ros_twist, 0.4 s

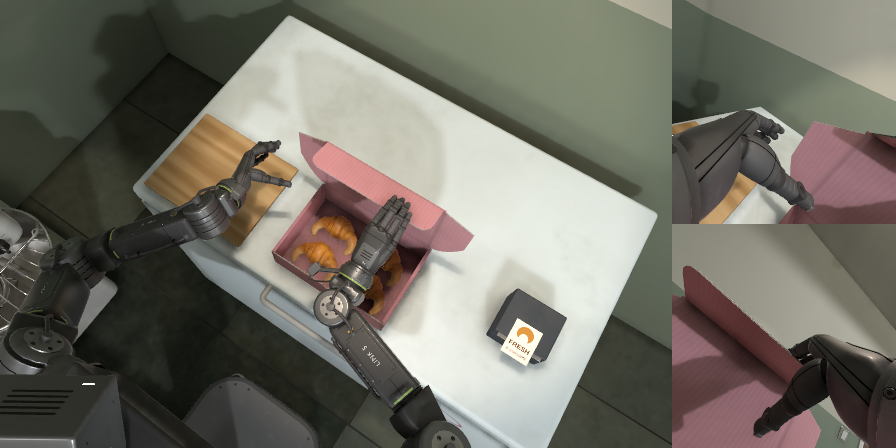R 623 -73 264, 90 1 -44, 44 0 90, 81, tips 13 -11 103, 18 86 105, 3 90 105, -11 90 102, -24 87 86. L 622 186 210, 72 -58 -38, -63 -77 -3, 81, tips 13 9 104, 18 -87 105, 3 -87 105, -11 -88 102, -23 -84 88. Base. Camera 256 -202 1183, 31 21 -93, 56 -83 0

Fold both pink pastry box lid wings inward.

right_twist: {linear: {x: -0.014, y: 0.000, z: -0.093}, angular: {x: -0.01, y: 0.29, z: 0.00}}
right_gripper: {position: 0.081}
right_thumb: {thumb_x: 0.000, thumb_y: 0.000, thumb_z: 0.000}
right_index: {index_x: 0.001, index_y: 0.004, index_z: -0.003}
right_middle: {middle_x: 0.000, middle_y: 0.000, middle_z: 0.000}
right_ring: {ring_x: 0.000, ring_y: 0.000, ring_z: 0.000}
right_little: {little_x: 0.000, little_y: 0.003, little_z: -0.004}
left_twist: {linear: {x: 0.000, y: 0.003, z: 0.004}, angular: {x: -0.02, y: -0.01, z: 0.03}}
left_gripper: {position: 0.081}
left_thumb: {thumb_x: 0.000, thumb_y: 0.000, thumb_z: 0.000}
left_index: {index_x: 0.000, index_y: 0.000, index_z: 0.000}
left_middle: {middle_x: 0.000, middle_y: 0.000, middle_z: 0.000}
left_ring: {ring_x: 0.000, ring_y: 0.000, ring_z: 0.000}
left_little: {little_x: 0.000, little_y: 0.000, little_z: 0.000}
cmd_vel: {linear: {x: 0.000, y: 0.000}, angular: {z: 0.000}}
